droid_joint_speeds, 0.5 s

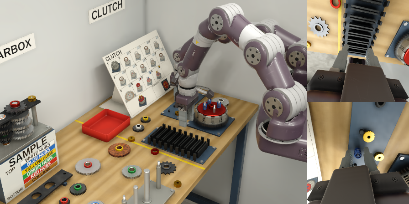R joints 14 73 14 47 0 46 64, 578 -316 31, 0 0 -100, -98 -20 0, 30. L joints -25 38 19 96 0 28 17, 427 14 135, -1 0 -100, -14 -99 0, 45. Torso joints 855. Base. Camera -35 1343 1019, 36 -79 -50, -91 -41 0

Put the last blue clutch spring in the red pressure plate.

[-0.01, 0.00, 0.00, 0.00, -0.02, -0.01, 0.02, 0.89, 0.00, 0.00, 0.00, 0.00, 0.00, 0.00, 0.00, 0.52, 0.000, 0.000, 0.000, 0.000]
